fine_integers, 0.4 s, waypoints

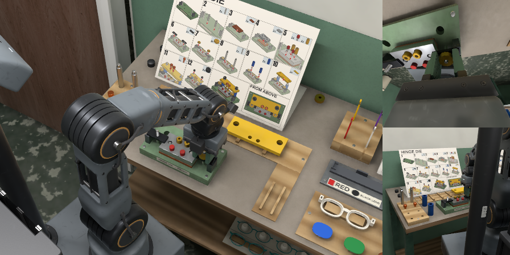R 354 -10 76, 0 0 -100, 19 -98 0, 27. Base. Camera -248 -487 1152, 47 41 -78, 67 -74 1
35442,-955,7550,-31269,-2919,7,2694,0,0,0

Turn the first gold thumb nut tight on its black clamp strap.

35443,-952,7545,-30943,-5376,11,4194,-7,0,2
